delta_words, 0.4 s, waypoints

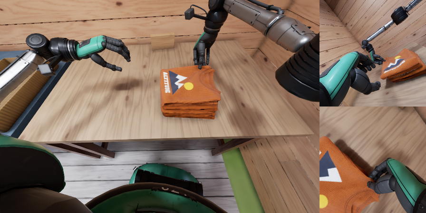R 174 324 433, 4 80 -60, -14 60 79, 3, tips 16 38 125, 21 56 126, 4 56 126, -12 49 121, -28 51 109. L -148 239 351, 65 75 14, -73 67 -14, 41, tips 15 -19 124, 21 -75 125, 4 -75 126, -13 -75 122, -27 -77 109. Base. Head 11 46. Camera 1219, -3 84 54, 100 4 0

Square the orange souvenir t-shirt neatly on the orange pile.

R right 1 down 2 near 5 cw 2 tipright 1 close 3t500502499i500497499m500500500r500500500l500500500 L right 0 open 1t500500500i500500500m500500500r500500500l500500500 B500500500
